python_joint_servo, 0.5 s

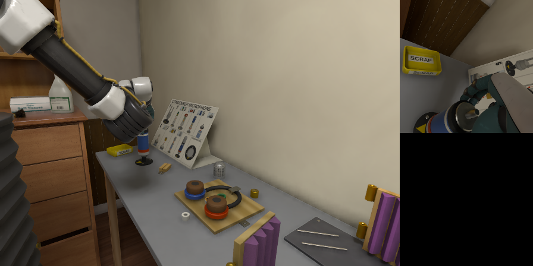R joints 11 41 96 34 -68 12, 493 -460 158, 0 0 -100, 99 -13 0, 45, tips 14 17 124, 24 76 125, 7 77 125, -10 40 62, -21 40 56. Torso joints 442. Base. Camera -488 -397 402, 91 -32 -26, -32 -95 2
arm.servo_j([0.184, 0.708, 1.672, 0.594, -1.195, 0.202])
arm.gripper.move(0.045)
arm.move_thumb(0.014, 0.017, 0.124)
arm.move_index(0.024, 0.076, 0.125)
arm.move_middle(0.007, 0.077, 0.125)
arm.move_ring(-0.010, 0.040, 0.062)
arm.move_little(-0.021, 0.040, 0.056)
torso.move(0.442)
base.move(0.000, 0.000, 0.000)

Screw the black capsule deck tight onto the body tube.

arm.servo_j([0.394, 0.347, 1.480, -0.257, -1.595, 1.074])
arm.gripper.move(0.030)
arm.move_thumb(0.016, 0.029, 0.122)
arm.move_index(0.023, 0.066, 0.123)
arm.move_middle(0.006, 0.069, 0.123)
arm.move_ring(-0.010, 0.041, 0.057)
arm.move_little(-0.021, 0.041, 0.052)
